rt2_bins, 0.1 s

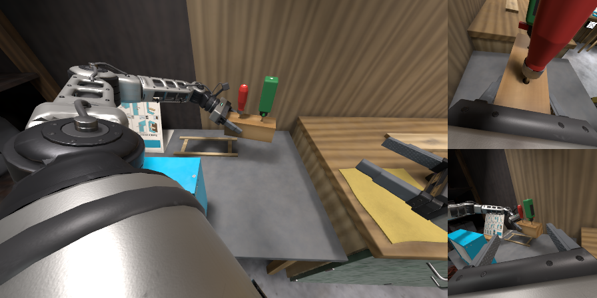R 437 22 343, 13 99 0, 99 -13 1, 96. L 467 404 193, 50 -67 -55, -81 -59 0, 70. Base. Head 50 44. Camera 94 63 542, 46 55 -70, 76 -64 0

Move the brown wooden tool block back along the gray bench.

0 128 129 128 128 128 128 31 128 128 128 128 128 128 116 128 128 137 128 128
